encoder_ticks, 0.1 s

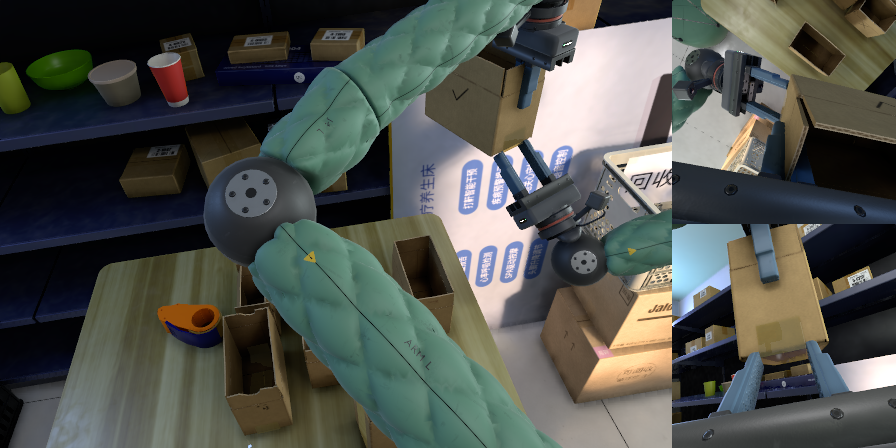R joints 100 5 -109 104 -41 -77 126, 732 331 473, 63 53 57, 64 -77 0, 47. L joints 126 52 -102 97 114 -104 -5, 738 335 576, 0 -1 -100, 77 64 0, 2. Torso joints 648. Camera 25 492 979, 70 17 -69, 15 -99 -9
3183,2105,808,3230,1586,1174,3482,47,3485,2645,891,3155,3342,866,1991,2,648

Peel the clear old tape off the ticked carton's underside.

3173,2101,805,3220,1559,1161,3491,37,3486,2645,891,3154,3341,864,1990,0,647
